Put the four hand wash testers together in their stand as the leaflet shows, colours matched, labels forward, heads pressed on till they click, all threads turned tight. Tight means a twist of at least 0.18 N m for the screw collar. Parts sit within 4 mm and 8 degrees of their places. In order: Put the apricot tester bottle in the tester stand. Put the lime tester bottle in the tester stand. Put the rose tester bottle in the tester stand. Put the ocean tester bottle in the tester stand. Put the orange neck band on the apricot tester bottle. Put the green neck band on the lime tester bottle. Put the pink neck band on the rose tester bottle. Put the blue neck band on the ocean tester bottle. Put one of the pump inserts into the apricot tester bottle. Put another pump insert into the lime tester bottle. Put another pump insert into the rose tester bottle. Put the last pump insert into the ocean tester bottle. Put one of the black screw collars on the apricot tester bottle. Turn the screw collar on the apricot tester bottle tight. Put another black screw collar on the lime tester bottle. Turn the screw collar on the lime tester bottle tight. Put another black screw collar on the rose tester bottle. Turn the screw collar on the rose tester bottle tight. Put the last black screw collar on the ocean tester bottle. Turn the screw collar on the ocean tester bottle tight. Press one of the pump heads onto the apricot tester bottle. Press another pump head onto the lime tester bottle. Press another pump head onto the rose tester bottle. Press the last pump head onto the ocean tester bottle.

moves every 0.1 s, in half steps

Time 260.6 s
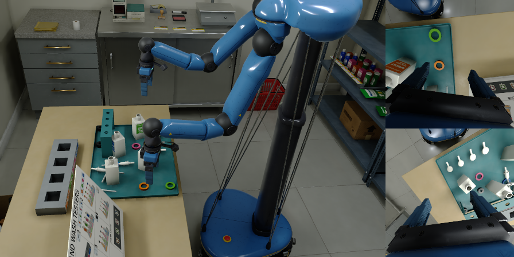C536 R457730647500600500487500401094e531696665 L474759528500600500486500401094e547713560

L500500500500500500460
R508518509500500502500 L493494518503506506460
R521544523499500504500 L482484544505516513460
R535568536498500509500 L474472568508526519500
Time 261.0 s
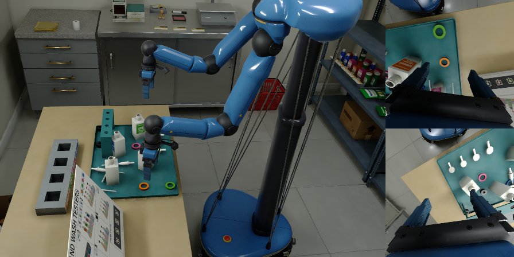C536 R460736650498600500487499401094e535699667 L471757535493600503478501402087e548714561

R547582544498500511500 L471464585510532522500
R560586548498500511500 L475460594511534526465
R568584548498500513500 L480456599513536528500
R574580549499500514500 L485458594513536526500
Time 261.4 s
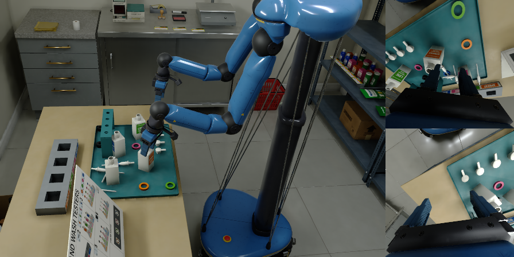C536 R474756661488599498487496401094e555712673 L466748556476596515452502412045e553716566

R582572548499500514500 L489466583510532522500
R590562546501500514500 L492482569508524519500
R596554545501500514500 L495502550507516513500
R603544542501500514500 L496514531505510507500
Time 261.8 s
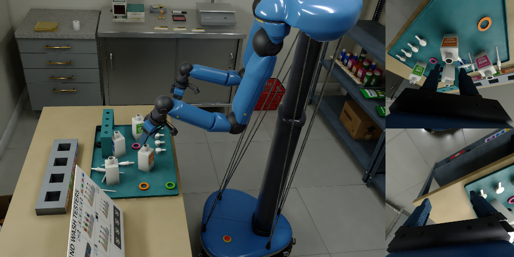C536 R494769671477597498487495401094e583719678 L465746570468592525438500421045e557717569

R607532539503500514500 L496518513
R611518536503500516500 L498514502
R614506532503502516500 L500508500
R615490527503502516500
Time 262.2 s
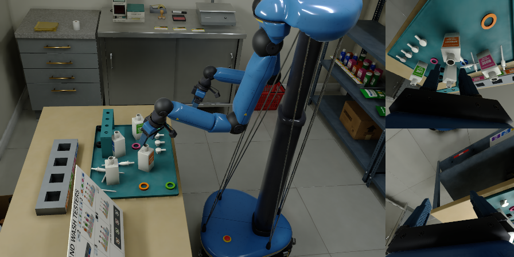C536 R519772679466594499487495401094e615716679 L464748571468591526438500422045e558717569

R614476523505500515500
R609462518505500515500
R605450515505502515500
R592442511507502515500
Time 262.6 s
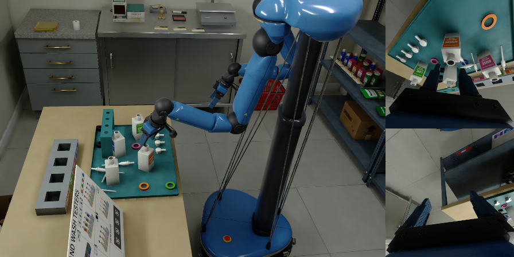C536 R544762683455589503487497401094e646700674 L464748571468591526438500422045e558717569

R577440508507502513500
R558446505506502509500
R541454502503500507500
R525470501503500506500
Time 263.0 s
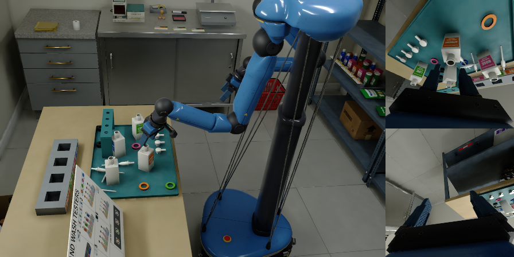C536 R556751684449586507486500401094e662683669 L464748571468591526438500422045e558717569

R510488500e514482497
hold
Re499500496
Re498500488
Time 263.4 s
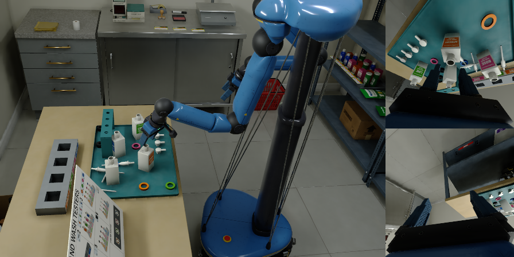C536 R556750684448585507487500401094e664681671 L464748571468591526438500422045e558717569

Re499500482
Re499500482
hold
L498508500
L496522503
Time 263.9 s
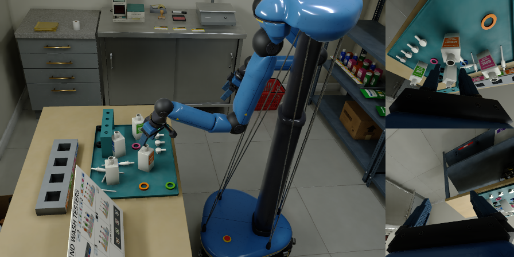C536 R556750684448585507487500401094e664681672 L464749571468591526438500422045e558717569

Re499500492 L497530505
Re499500484 L495534505
Re499500482 L494532503
Re499500482 L496526501
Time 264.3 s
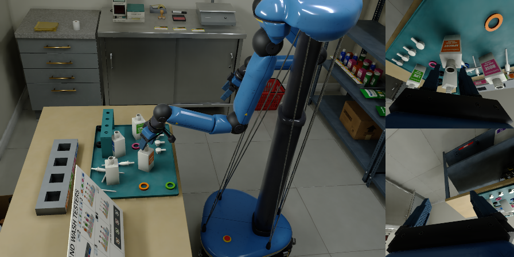C536 R556750684448585507486500401094e664681673 L463756572468591526438500422045e559718569

Re499500482 L498518500
Re499500482 L498512502
Re499500482
Re499500482
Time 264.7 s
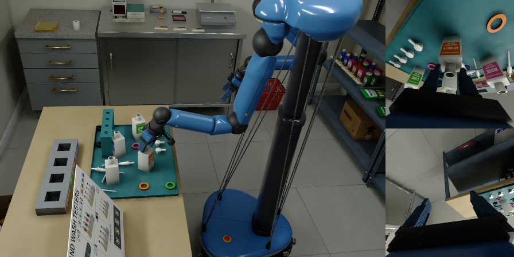C536 R556750684448585507486500401094e664681673 L463759572468591526438500422045e559718570

Re499500482 L500500500
Re499500482
Re499500482
Re499500482
L500500500500500500460
L500500500500500500460
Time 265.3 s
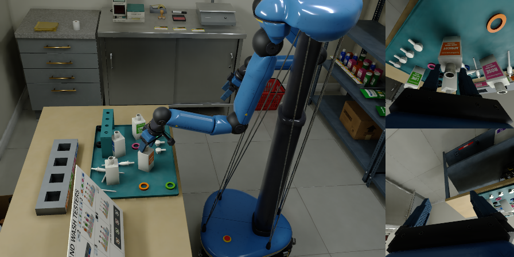C536 R556750684448585507486500401094e664681674 L463759572468591526438500422045e559718570

L500500500500500500460
hold
L500498500500500500460
hold
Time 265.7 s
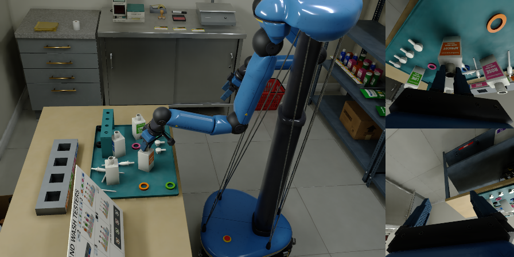C536 R556750684448585507486500401094e664681675 L463760572468591526438500422023e559718570

hold
hold
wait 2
L499468496
L496438489500496500500
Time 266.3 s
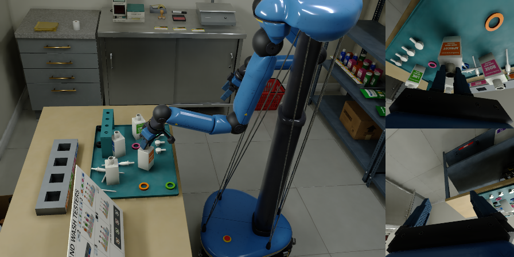C536 R556750684448585507486500401094e664681675 L462754571468591525438500421023e559718569

L486432456500480498500
L475440419499466496500
L473450397498458498500
L475460387498454498500
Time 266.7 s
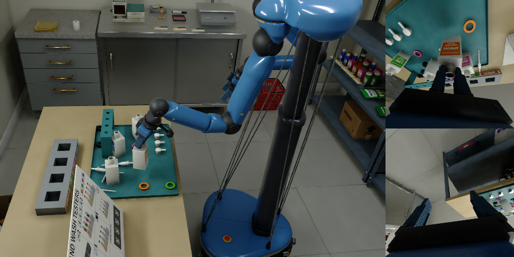C536 R556750684448585507486500401094e664681675 L457742553464592515461500408023e552716566

L480462382500452498500
L488464382500452498500
L495464387498454500500
L501466396498458500500
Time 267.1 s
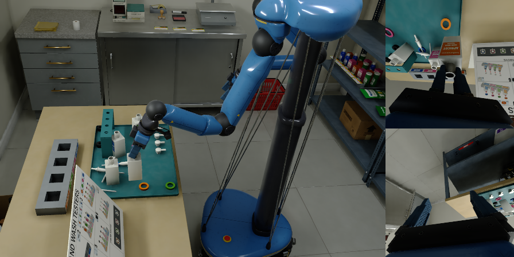C536 R556750683448585507486500401094e664681675 L455734527461592502496500400023e544712558

L506470411500464500500
L505476430500472500500
L503488461498484500500
L502496489
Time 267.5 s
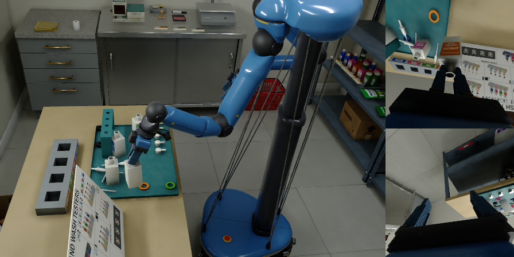C536 R556750683448585507486500401094e664681675 L455730514461592495514500401023e541710553

hold
hold
hold
hold
B500501499
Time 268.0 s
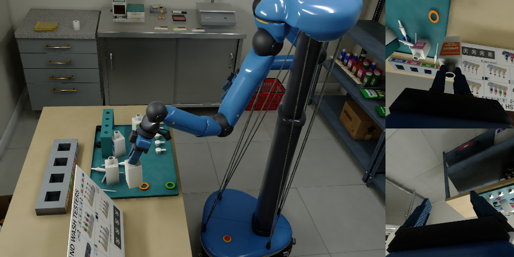C536 R556750684448585507486500401094e664681675 L456730515461592495513500401023e541710553

B498505494
B496511488
B495517482
L501500494 B493522476
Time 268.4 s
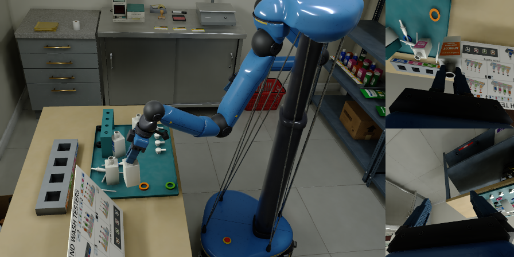C536 R558750682449585508484500401094e667681668 L453730516461592495511500401023e540710551

B491527470
B490531466
B490535462
B489538458
